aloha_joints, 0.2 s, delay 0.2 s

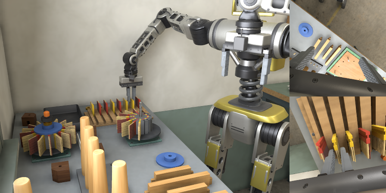R joints 61 112 -102 108 -92 50 -69, 185 -540 68, 0 0 -100, 91 -41 0, 15. L joints 119 46 -95 113 -65 97 -112, 369 164 362, 0 0 -100, 0 100 0, 110. Torso joints 490. Base. Camera 1144 577 585, -65 -69 -32, -73 69 0
[2.069, 0.800, -1.651, 1.976, -1.142, 1.689, -1.953, 1.00, 1.071, 1.947, -1.785, 1.892, -1.611, 0.872, -1.211, 0.14, 0.490, 0.000, 0.000, 0.000]

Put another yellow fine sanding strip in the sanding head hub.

[2.069, 0.800, -1.651, 1.975, -1.142, 1.689, -1.952, 1.00, 1.065, 1.934, -1.797, 1.882, -1.615, 0.854, -1.205, 0.00, 0.490, 0.000, 0.000, 0.000]
